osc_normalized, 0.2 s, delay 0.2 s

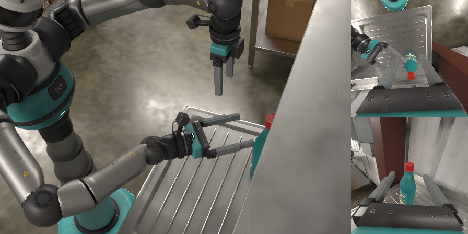R 584 58 1151, 77 63 -7, 63 -77 0, 80. L 515 123 1237, 0 0 -100, 6 100 0, 58. Camera 745 -570 1948, -32 58 -75, 91 40 -8

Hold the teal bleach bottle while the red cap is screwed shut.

done
